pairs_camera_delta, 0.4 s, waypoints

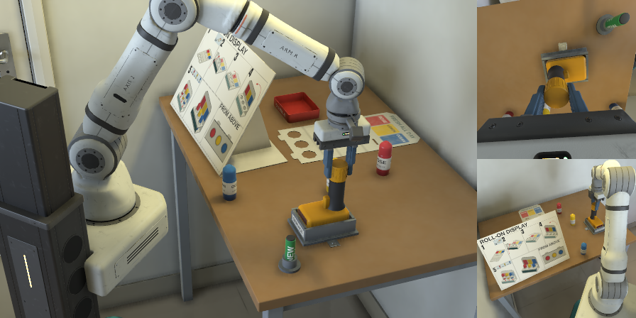R 219 24 1571, 0 84 54, -97 14 -22, 38. Base. Camera 1024, -1 -84 -54

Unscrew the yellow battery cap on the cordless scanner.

position x=+0 y=+0 z=+0 rotation rx=-0.1 ry=-41.1 rz=-26.4 grip=-38 | base forward=+0 left=+0 turn_left=+0.0
